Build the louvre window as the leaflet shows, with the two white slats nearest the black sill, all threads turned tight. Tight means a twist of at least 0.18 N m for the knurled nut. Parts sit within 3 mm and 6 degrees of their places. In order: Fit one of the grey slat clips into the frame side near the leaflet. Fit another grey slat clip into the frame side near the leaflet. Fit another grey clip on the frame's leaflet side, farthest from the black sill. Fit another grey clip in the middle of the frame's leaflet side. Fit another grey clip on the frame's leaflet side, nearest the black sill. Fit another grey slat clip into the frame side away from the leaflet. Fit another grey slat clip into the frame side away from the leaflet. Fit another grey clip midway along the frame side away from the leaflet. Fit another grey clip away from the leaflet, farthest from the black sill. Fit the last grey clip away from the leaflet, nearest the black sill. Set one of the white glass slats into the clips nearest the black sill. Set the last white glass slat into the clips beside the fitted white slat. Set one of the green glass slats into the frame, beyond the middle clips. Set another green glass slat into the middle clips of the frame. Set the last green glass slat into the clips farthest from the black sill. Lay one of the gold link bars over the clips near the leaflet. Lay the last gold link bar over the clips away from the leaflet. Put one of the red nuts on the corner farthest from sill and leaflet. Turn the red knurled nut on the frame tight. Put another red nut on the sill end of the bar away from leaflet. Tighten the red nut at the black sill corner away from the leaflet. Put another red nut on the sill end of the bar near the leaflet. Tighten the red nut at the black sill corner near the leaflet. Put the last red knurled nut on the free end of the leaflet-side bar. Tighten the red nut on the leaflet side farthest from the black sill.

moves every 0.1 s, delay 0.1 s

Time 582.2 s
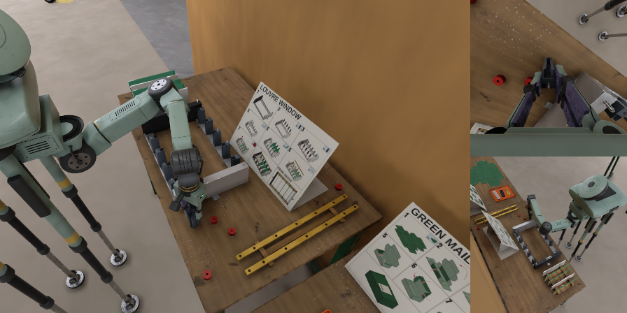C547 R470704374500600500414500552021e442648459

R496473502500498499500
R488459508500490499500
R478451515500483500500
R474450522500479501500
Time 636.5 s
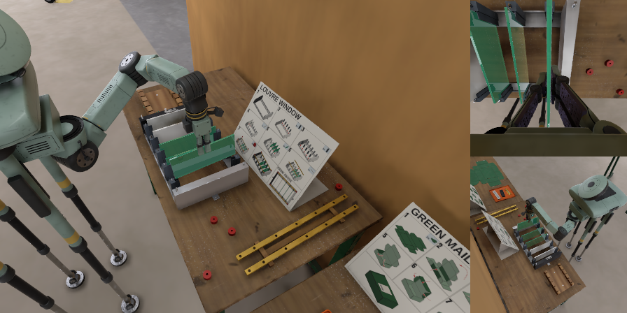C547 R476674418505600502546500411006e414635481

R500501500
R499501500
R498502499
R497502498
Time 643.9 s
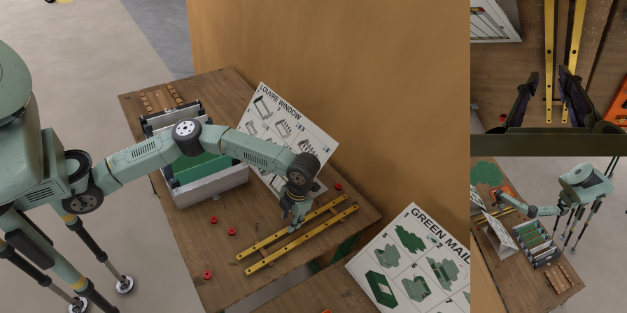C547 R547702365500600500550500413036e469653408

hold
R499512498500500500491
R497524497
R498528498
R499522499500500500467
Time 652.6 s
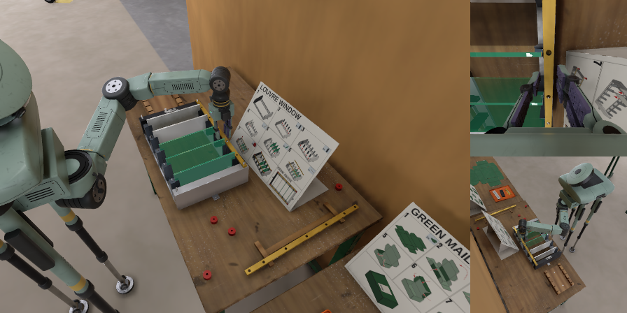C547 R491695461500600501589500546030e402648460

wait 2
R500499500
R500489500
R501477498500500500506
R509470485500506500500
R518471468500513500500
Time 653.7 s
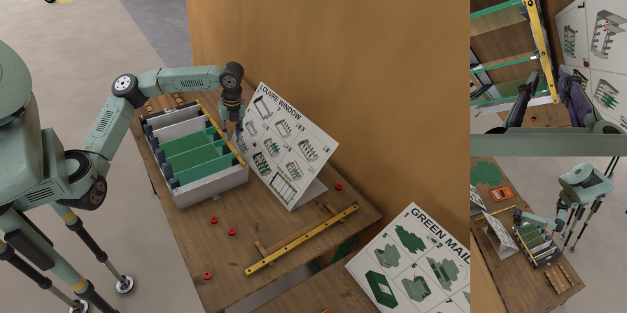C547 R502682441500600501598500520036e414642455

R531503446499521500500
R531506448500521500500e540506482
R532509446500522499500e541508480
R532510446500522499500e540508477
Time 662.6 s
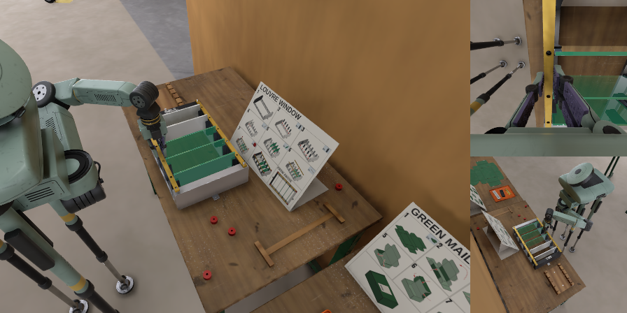C547 R433691431500600500589500546015e346645450

R500500500
R500503500
R500504500
R500505500
R500504500
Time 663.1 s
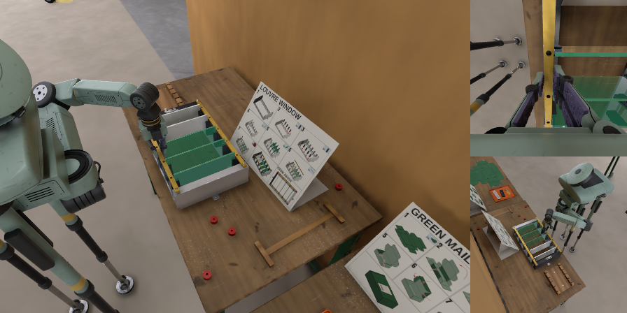C547 R433692432500600500589500546015e346645450

R500504500
R500505500
R500505500
R500503500
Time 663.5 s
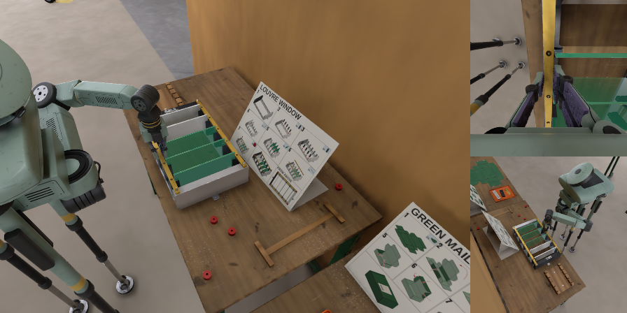C547 R433695431500600500589500546015e346646450

R500502500
hold
hold
R500500500500500500500
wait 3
R500501500500500500514
hold
R500502500
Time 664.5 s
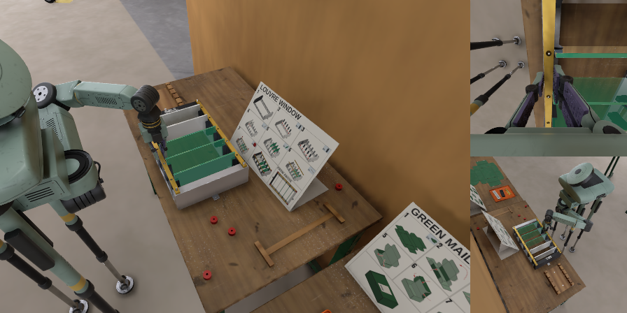C547 R433695431500600500589500546015e346647450

hold
hold
hold
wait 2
R500494500
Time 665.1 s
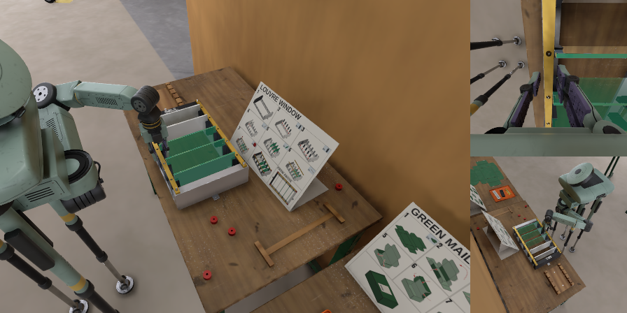C547 R433695431500600500589500546030e346647450

R500481500
R503471494501501500516
R510469478500504500500
R518475463500508500500
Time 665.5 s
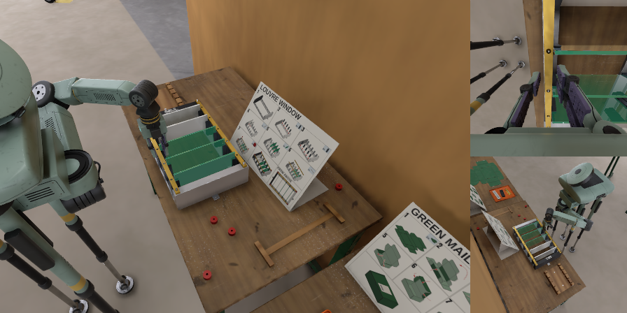C547 R434688431500600500589500546030e347643449

R525488451500511500500e547487515
R528497444500513500500e559493519
R529501441499513500500e564487512
R528503441499513500500e570490508
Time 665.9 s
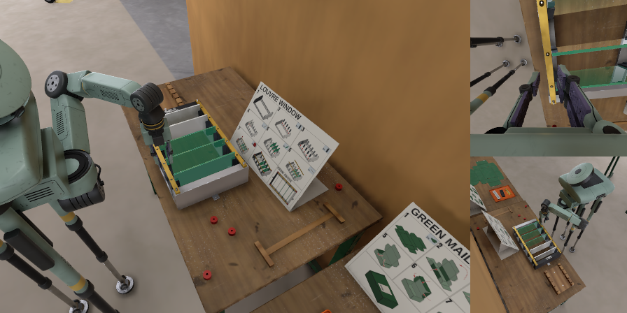C547 R443682411500600501595499532034e365636454

R527506442499513500500e574493503
R529510442499513500500e581499499
R529513442499512499500e582503492
R528515441499513499500e584509486
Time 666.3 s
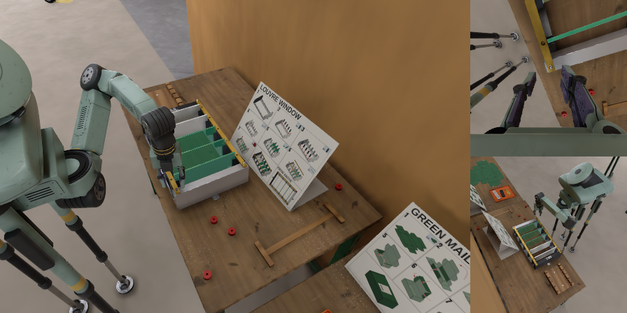C547 R454684387500600501599500514046e396632454

R528516443499513499500e579510477
R528517443499513500500e577514471
R528517442499513499500e570511463
R528517443500512499500e560505458
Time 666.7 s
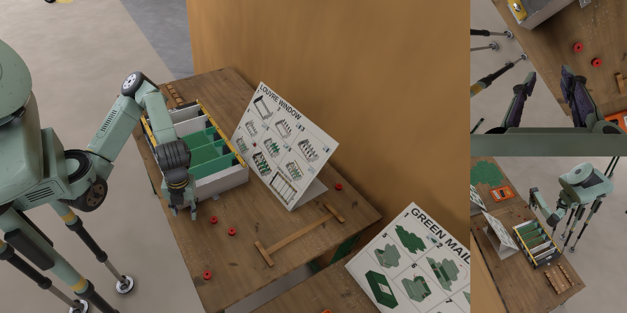C547 R466690363499600501600501495046e430636445

R528517443500512499500e552502454
R527517446499512499500e548511455
R524517451499511499500e544524460
R519518463499508499500e533524469
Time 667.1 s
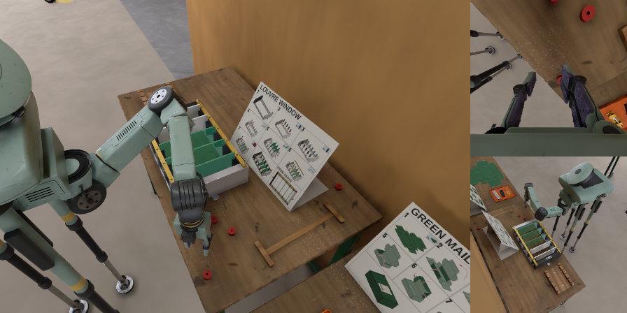C547 R477697339500600501597501477046e453638425

R511520479499505499500
R505517492
hold
R501503500
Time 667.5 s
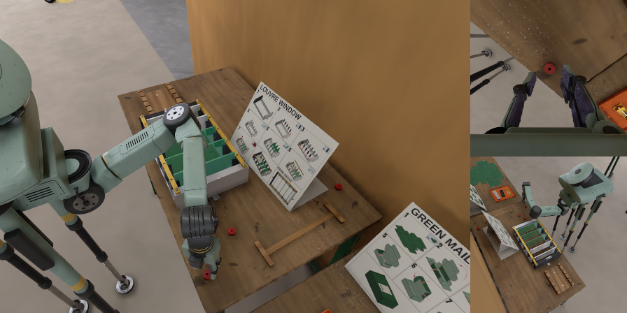C547 R482704328500600501595500469046e463645416

hold
hold
R501513501500500500491
R502526501500501500500
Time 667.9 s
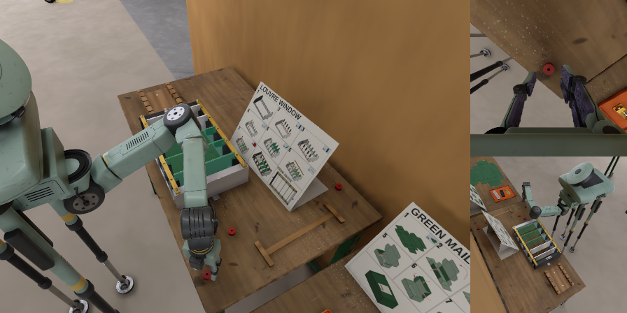C547 R482705328500600500595500470046e463646417

R501529500
R500522500500500500461
R500512500
R500504500
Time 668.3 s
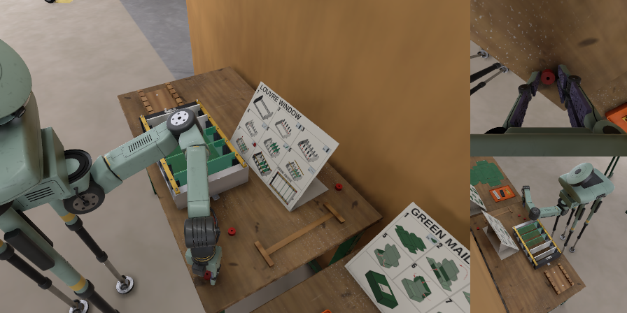C547 R482716328500600500595500469030e464650417

hold
hold
hold
hold
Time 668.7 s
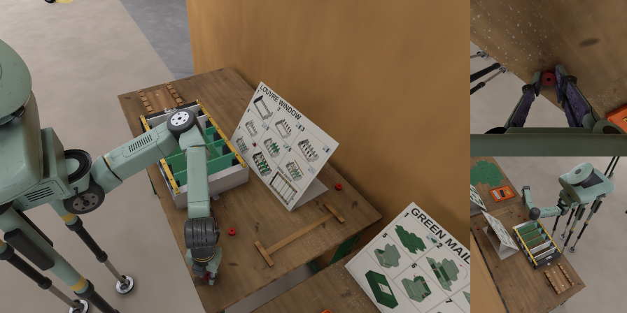C547 R482716328500600500595500469024e464650417

hold
R500498501
R499488502
R497477507500499500500
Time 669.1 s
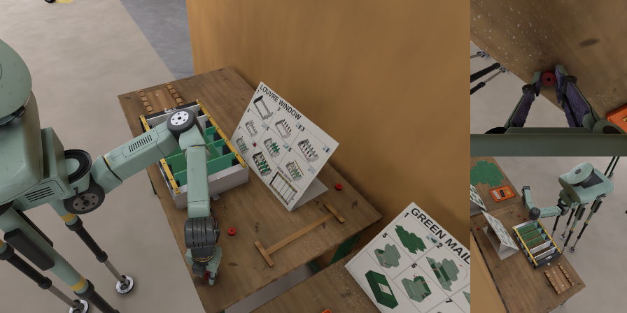C547 R482716329500600500595500469024e464650417

R490473522500495500500e483490521
R482473539500492500500e472491535
R478474549500490500500
R477475551500489501500
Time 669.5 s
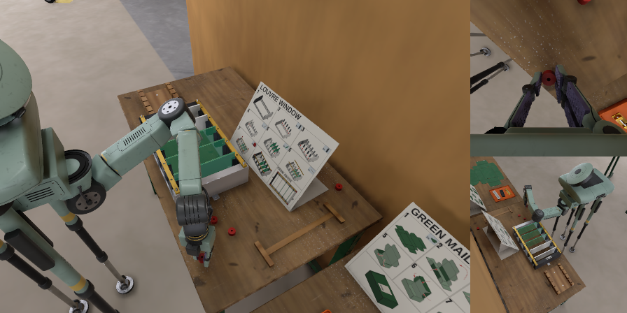C547 R477705340501600500597499477024e457646425

R476476551501489501500
R476476551501489501500e451497539
R476476552501489501500e449502536
R476476552500489501500e446504533
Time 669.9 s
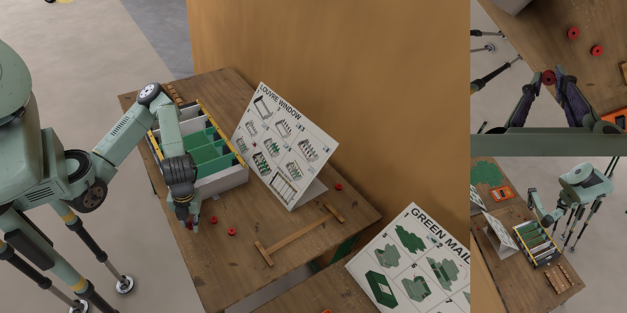C547 R468694361501600500600499493024e437643443

R476477552500489501500e440498527
R476480551501489501500e433491521
R478487546501490501500e439496515
R482496538501492501500e447498510
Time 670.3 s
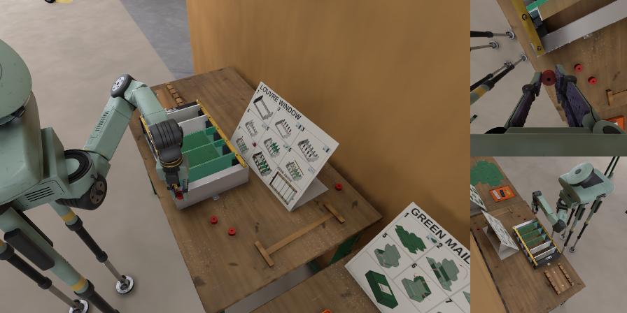C547 R458685383501600500600499509024e412643456

R489507524500495501500e463495503
R495513512e479495500
R499509503e494499500
R500503501
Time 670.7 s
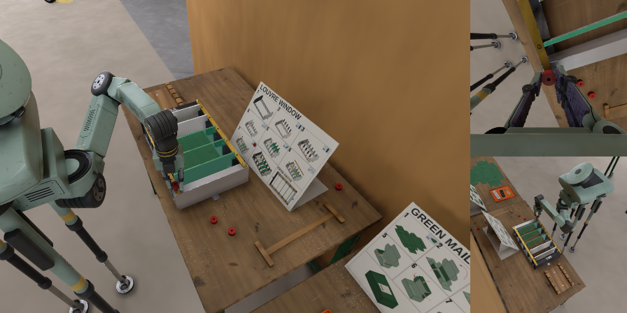C547 R454688392500600500599500515024e395642459

R500500500
hold
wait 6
R500502500
R500504500501500501500
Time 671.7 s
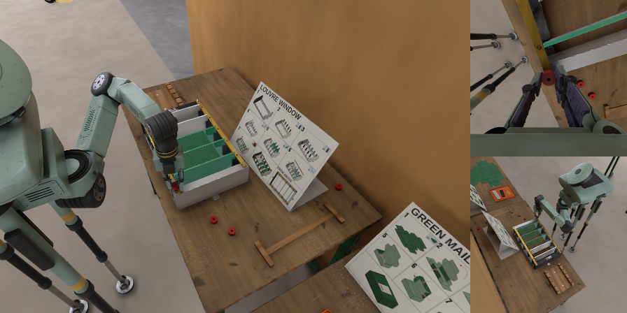C547 R454688392500600500599500515024e395642459

R500505500
R500505500
R499505500
R499505500
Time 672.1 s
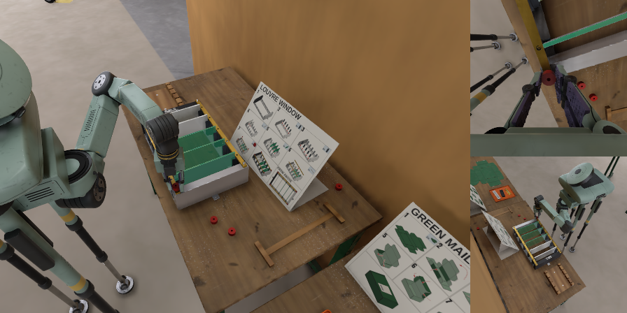C547 R454690392499600501599500515024e396642459

R500505500
R500504500
hold
R500503500
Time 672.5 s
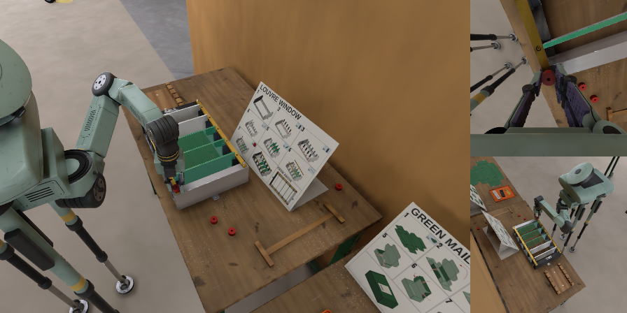C547 R454692392500600501599500515024e395642459

R500500500
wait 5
R500500500500523500500
R500500500499547500500
R500500500499557500500e511520505
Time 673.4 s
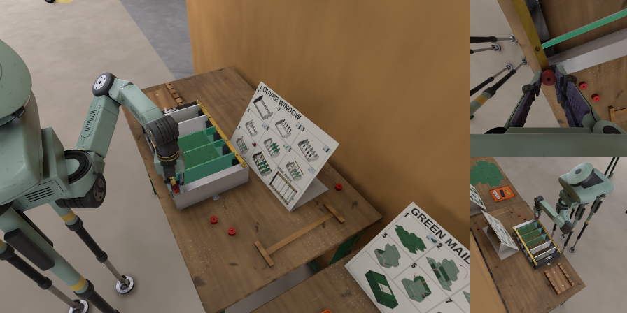C547 R454692392500600501600500503024e397644460

R500500500500558500500e502505502
R500500500500558500500e498496499
R500500500500558500500e499501501
R499500500500559500500e500503501
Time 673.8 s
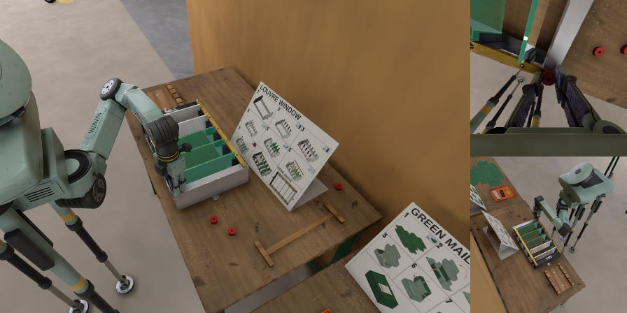C547 R454692392500600501569500428024e399649461

R499500500500559500500e499502501
R499500500500559500500e498499500
R499500500500558500500e497498500
R499500500500559500500e500502501
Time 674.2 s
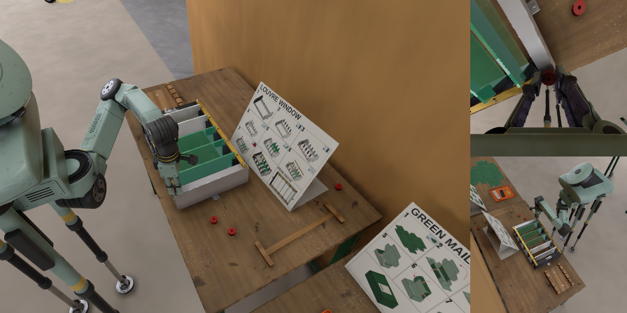C547 R454692392501600500491500400024e399649461

R499500501500558500500e501503500
R499500501500559501500e499499500
R499500501500559500500e499498498
R499500501500559500500e498499500
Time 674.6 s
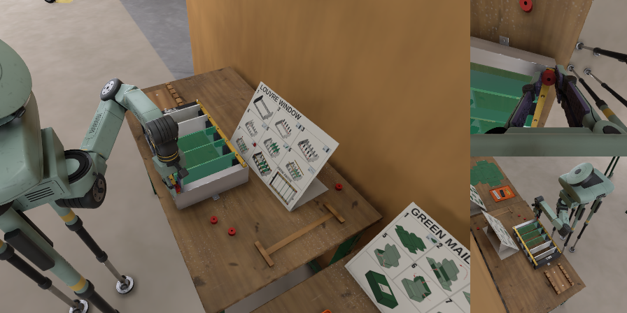C547 R454692391501600500419500441024e399650461

R499500501500559500500e501502500
R499500501500557500500e501500499
R500500501501558500500e499497500
R500500501501559500500e500498500
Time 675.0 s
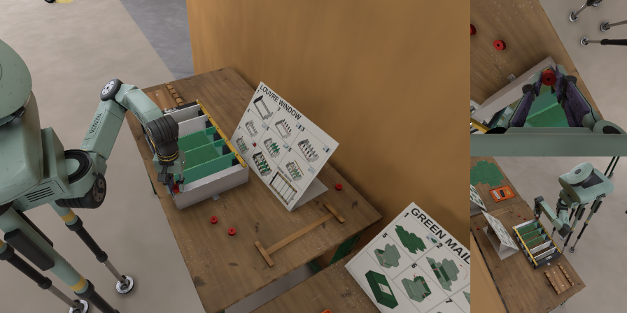C547 R454692391500600499403500523024e399650461

R500500501500558500500e500500500
R500499501500559500500e501501500
R500499501500558500500e500499500
R500499501500559499500e498497499
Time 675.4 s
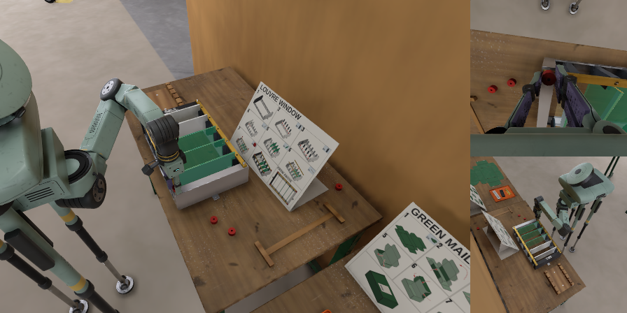C547 R454692391499600499453500588024e399650461

R500499501500559499500e503505501
R500499501500559500500
R500499501500555500510e520530504
R500499501500533500500
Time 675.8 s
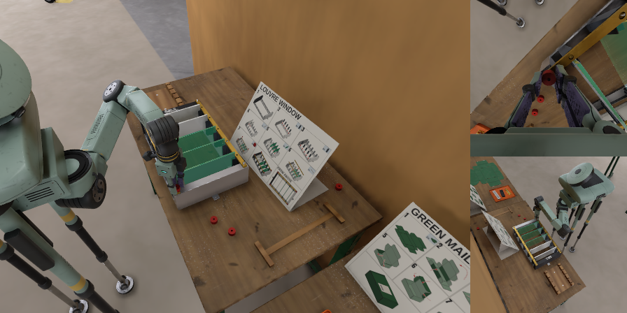C547 R454692392499600500536500593024e402654462

R500500500500508500500
R500500499500477500500
R500500500500453500500e480470496
R500500500500441500500
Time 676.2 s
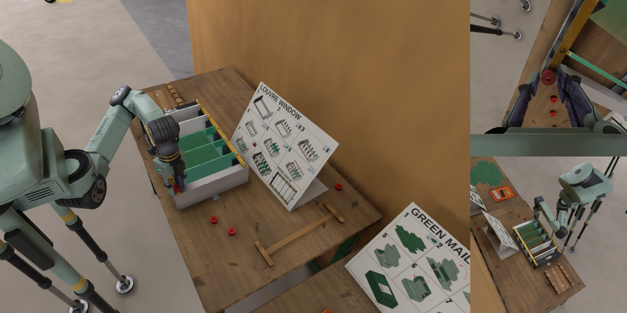C547 R454692392499600500550500586034e404657462

R500500500500440500500
R500500500500439500500
R500500500500440500500e485478493
R500500500500439500500e494493498
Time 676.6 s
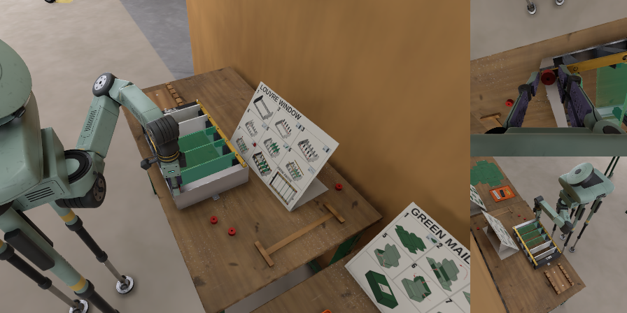C547 R454692392499600500467500594034e395641459

R500500500500438500500e500502501
R500500500500438500500e501505502
R500500500500440499500e500504502
R500500500500439500500e497497499
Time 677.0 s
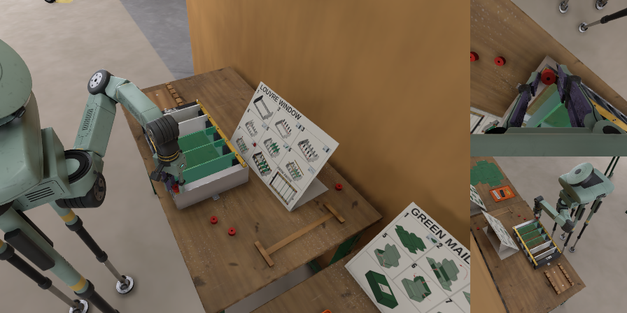C547 R454692392500600500406500533034e393640458

R500500500500439500500e497495498
R500500500500440500500e499499499
R500499500500439500500e501502501
R500500500500439500500e502503501
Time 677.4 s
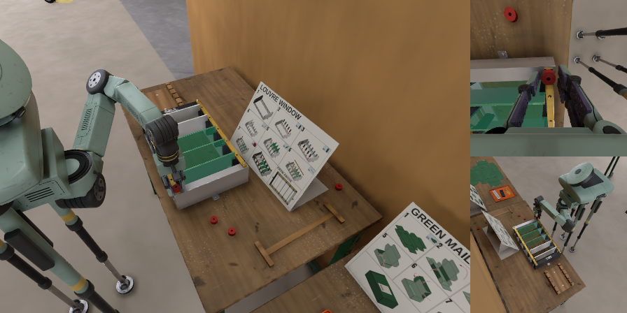C547 R454692392500600500414500448034e393639458

R500500500500439500500e502502501
R500500500500440500500e501501501
R500500500500439500500e501500500
R500500500500440500500e501500499
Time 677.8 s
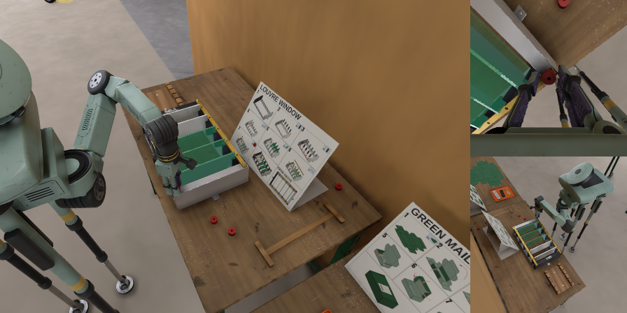C547 R454692392500600500487500401034e393640458

R500500500500439500500e501500499
R500500500500438500500e500498499
R500500500500439500500e501499499
R500500500500440500500e501500500
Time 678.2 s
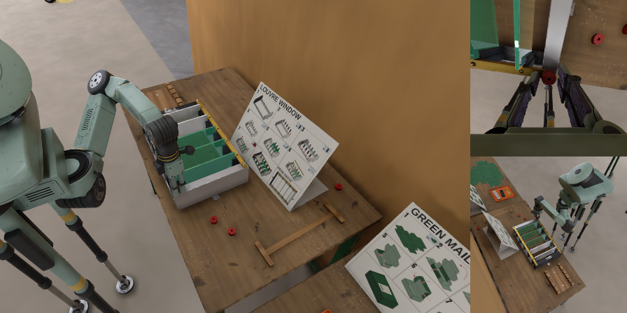C547 R454692392500600500568500427034e393639458

R500500500500438500500e498496498
R500500500500439500500e496493497
R500500500500443501466e493487494
R500500500500465501500
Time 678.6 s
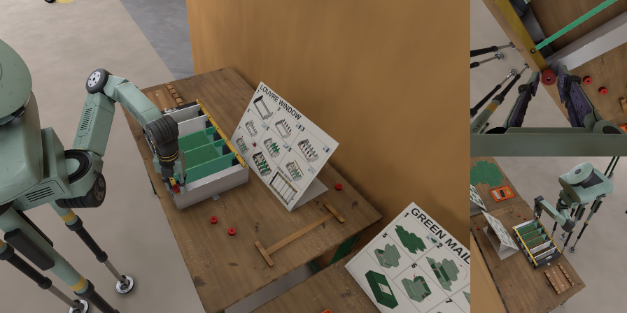C547 R454692392500600500600500507034e392638457

R500500500500487500500
hold
hold
hold
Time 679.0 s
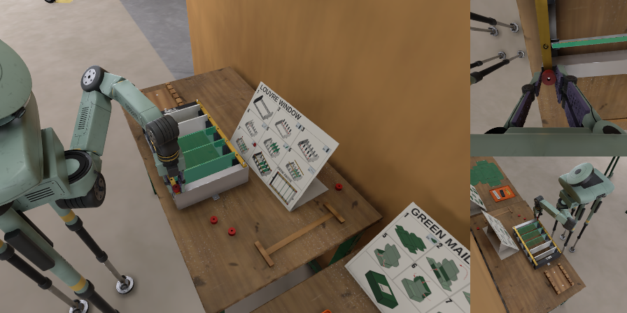C547 R454692392500600500593500537025e391634456

hold
R500500500500525500500e510517508
R500500500500549500500
R500500500500560500500e523539514
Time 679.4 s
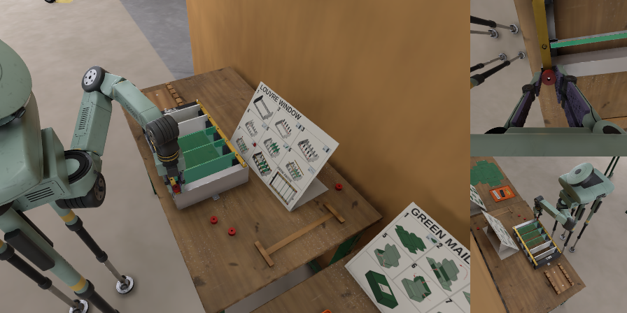C547 R454692392500600500597500524024e392637457

R500500500500560500500e517530510
R500500500500561500500e511519505
R500500500500560500500e503507502
R500500500500560500500e499501501
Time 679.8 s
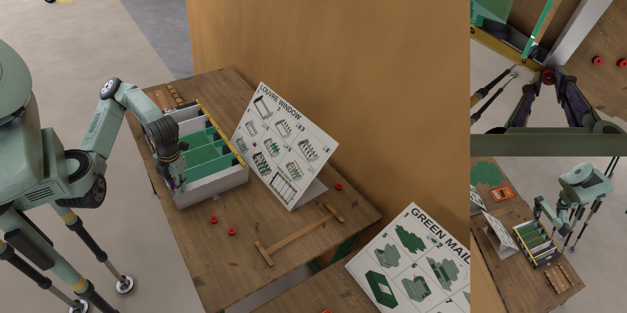C547 R454692392500600501580500441024e399649461

R500500500500561500500e496496500
R500500500500561500500e498500501
R499499500500561500500e500503501
R499499500500561500500e499502501
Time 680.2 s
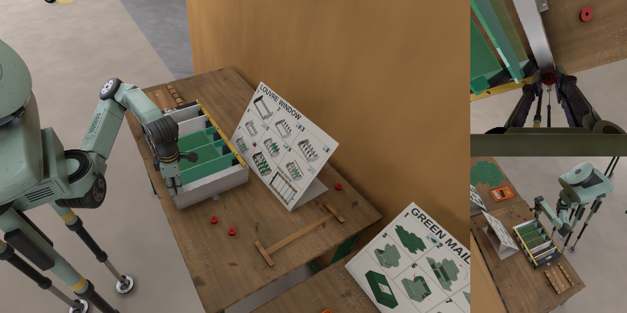C547 R454692392500600501505501400024e399649461

R499499500500561500500e499500500
R499499500500562500500e499500500
R499499500500561500500e498498500
R499499501500561500500e498498499
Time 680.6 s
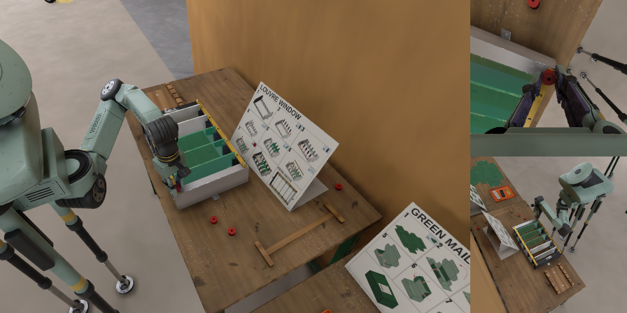C547 R454692392501600500426501432024e399650461

R499499501500560500500e501502500
R499499501500561500500e501502500
R499499501500562500500e499498499
R499499501500560500500e498496498
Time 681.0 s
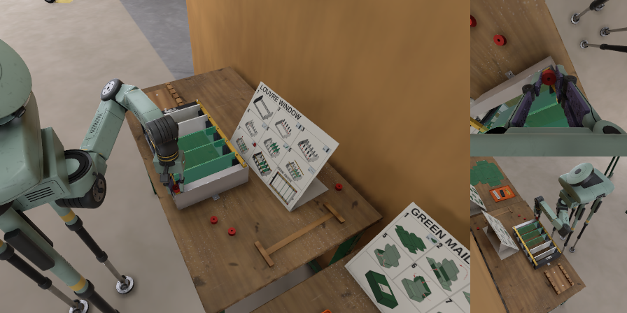C547 R454692391500600499401501515024e399650461

R499499501500561500500e501502500
R500499501500561500500e502502500
R500499501500561500500e500499500
R500499501500561500500e498495499
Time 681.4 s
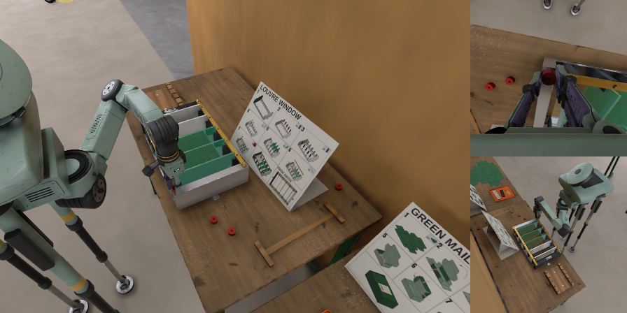C547 R454692391500600499449500586024e400650461

R500499501500561500500e499498500
R500499501500561500500e505508502
R500499501500557500510
R500499501500536500500
